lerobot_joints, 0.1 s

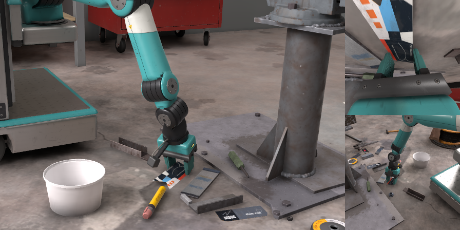R joints 67 83 80 -20 19 85, 488 -492 18, 28 18 -94, -55 83 0, 46. Torso joints 75. Camera -161 -1581 620, 46 82 -34, 87 -48 3
{"j1.pos": 67.4, "j2.pos": 83.4, "j3.pos": 80.2, "j4.pos": -20.1, "j5.pos": 19.0, "j6.pos": 85.2, "grip.pos": 49, "t1.pos": 74.7}

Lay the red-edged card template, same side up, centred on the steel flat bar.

{"j1.pos": 67.5, "j2.pos": 84.5, "j3.pos": 78.6, "j4.pos": -20.1, "j5.pos": 21.4, "j6.pos": 83.2, "grip.pos": 46, "t1.pos": 74.3}
